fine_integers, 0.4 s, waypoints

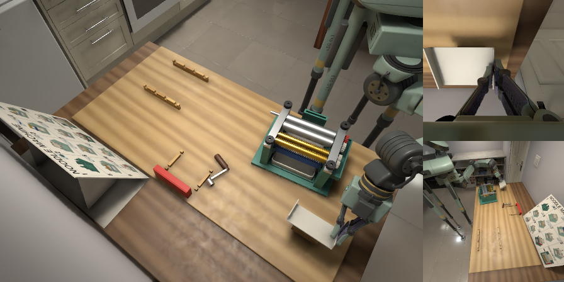R 710 -151 104, 43 -19 -88, 42 91 1, 2. Base. Camera 949 -389 795, -53 -14 -83, -21 98 -3
71025,-15065,10367,5753,25950,-1367,222,0,0,0

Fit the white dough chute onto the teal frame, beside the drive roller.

66503,-16661,17396,196,28073,-2215,0,-5,5,2
